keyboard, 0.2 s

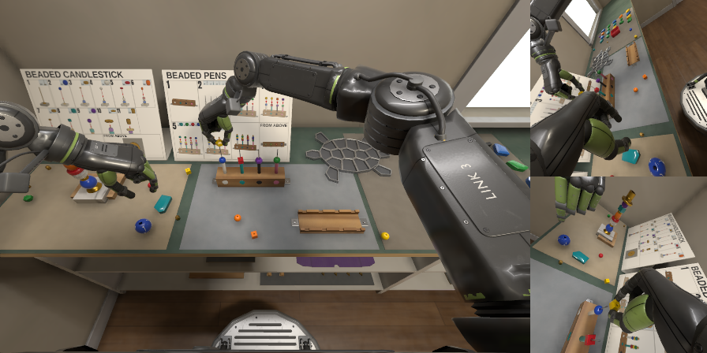R -128 395 459, 1 100 0, -98 1 18, 6, tips 15 32 124, 16 62 125, 6 44 64, -10 42 57, -21 42 52. L -276 388 282, 0 100 1, -94 0 -34, 17, tips 15 -24 125, 15 -69 125, 6 -43 74, -10 -40 66, -21 -40 59. Base. Head 0 50. Camera 568, 0 77 64, 100 0 0

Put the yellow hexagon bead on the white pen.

R> f3 s2 x6
